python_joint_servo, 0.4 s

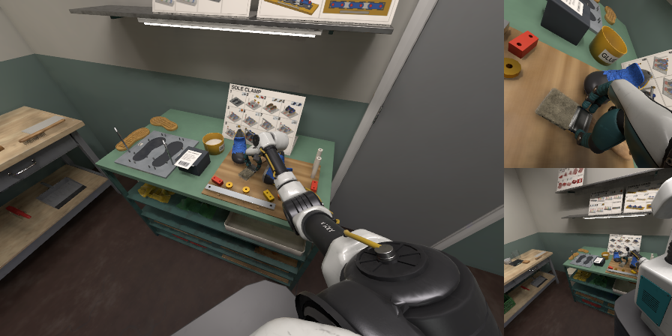R joints 38 20 61 36 -66 -33, 615 -369 38, 3 0 -100, 94 34 3, 37, tips 15 21 124, 24 73 125, 6 73 125, -10 40 63, -21 39 57. Torso joints 415. Base. Head -30 45. Camera 66 -45 670, 61 -35 -71, -50 -87 0
arm.servo_j([0.662, 0.357, 1.060, 0.624, -1.154, -0.569])
arm.gripper.move(0.037)
arm.move_thumb(0.015, 0.021, 0.124)
arm.move_index(0.024, 0.073, 0.125)
arm.move_middle(0.006, 0.073, 0.125)
arm.move_ring(-0.010, 0.040, 0.063)
arm.move_little(-0.021, 0.039, 0.057)
torso.move(0.415)
base.move(0.000, 0.000, 0.000)
head.move(-0.524, 0.785)

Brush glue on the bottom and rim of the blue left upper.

arm.servo_j([0.656, 0.365, 1.147, 0.568, -1.194, -0.544])
arm.gripper.move(0.027)
arm.move_thumb(0.015, 0.025, 0.124)
arm.move_index(0.024, 0.069, 0.125)
arm.move_middle(0.006, 0.068, 0.125)
arm.move_ring(-0.010, 0.040, 0.066)
arm.move_little(-0.021, 0.039, 0.060)
head.move(-0.522, 0.784)
